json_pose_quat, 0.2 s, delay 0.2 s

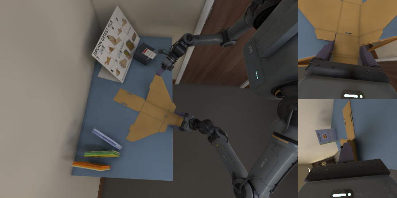R 485 -95 951, 60 63 -50, -21 -48 -85, 0. L 352 153 840, 70 -31 -65, -40 -92 1, 83. Base. Camera 529 421 1828, 0 -38 -93, -100 -5 2
{"right": {"position": [0.485, -0.095, 0.951], "rotation": [0.444, -0.831, 0.248, -0.227], "gripper": 0.000}, "left": {"position": [0.352, 0.153, 0.840], "rotation": [0.091, 0.888, -0.185, 0.411], "gripper": 0.083}, "base": [0.000, 0.000, 0.000]}

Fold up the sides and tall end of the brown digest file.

{"right": {"position": [0.519, -0.021, 0.984], "rotation": [0.456, -0.844, 0.203, -0.196]}, "left": {"position": [0.352, 0.152, 0.840], "rotation": [0.091, 0.887, -0.192, 0.411], "gripper": 0.077}}
